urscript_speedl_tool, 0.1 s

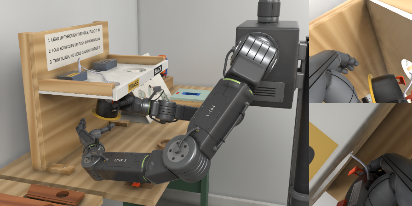R -158 354 1258, -81 -15 -57, -57 -8 82, 71, tips 5 -3 104, 15 79 106, 5 83 106, -10 85 103, -24 89 85. L -191 411 1176, 39 -28 88, 92 0 -40, 81, tips 13 16 100, 18 -94 102, 3 -94 103, -11 -95 99, -23 -92 83. Base. Camera 588, 0 28 96, 100 1 0

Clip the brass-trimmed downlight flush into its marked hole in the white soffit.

speedl(in_tool([0.000, 0.000, 0.000, 0.07, 0.11, 0.04]), a=5) # right
rq_move(78) # right
set_thumb([0.000, 0.000, 0.000]) # right
set_index([0.000, 0.000, 0.000]) # right
set_middle([0.000, 0.000, 0.000]) # right
set_ring([0.000, 0.000, 0.000]) # right
set_little([0.000, 0.000, 0.000]) # right
speedl(in_tool([0.000, 0.000, 0.000, 0.00, 0.00, 0.00]), a=5) # left
rq_move(0) # left
set_thumb([0.000, 0.000, 0.000]) # left
set_index([0.000, 0.000, 0.000]) # left
set_middle([0.000, 0.000, 0.000]) # left
set_ring([0.000, 0.000, 0.000]) # left
set_little([0.000, 0.000, 0.000]) # left
set_base([0.000, 0.000, 0.00])
